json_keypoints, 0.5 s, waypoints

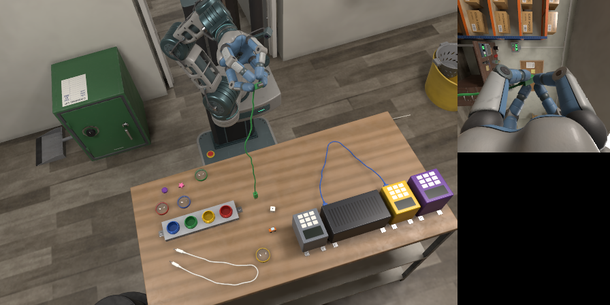R 558 -11 1495, 99 13 6, 5 -70 71, 15, tips 0 -21 156, 12 0 153, 0 13 153, -20 0 156. Base. Camera 1169 -155 2186, -53 4 -84, 26 96 -12
{"arm": {"points": [439.5, -26.0, 1488.6, 557.5, 1.6, 1482.8, 559.3, -23.0, 1507.7], "thumb": [0.0, -20.9, 156.3], "index": [11.7, 0.0, 153.2], "middle": [0.0, 13.2, 153.1], "ring": [-20.2, 0.0, 156.2]}, "base": [0.0, 0.0, 0.000]}

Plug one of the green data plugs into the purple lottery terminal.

{"arm": {"points": [435.1, -13.9, 1412.9, 551.4, 18.3, 1398.1, 555.9, -9.1, 1426.1], "thumb": [0.0, -20.1, 156.6], "index": [16.9, 0.0, 155.4], "middle": [0.0, 18.4, 155.3], "ring": [-18.2, 0.0, 155.2]}, "base": [-0.1, 0.0, 0.000]}
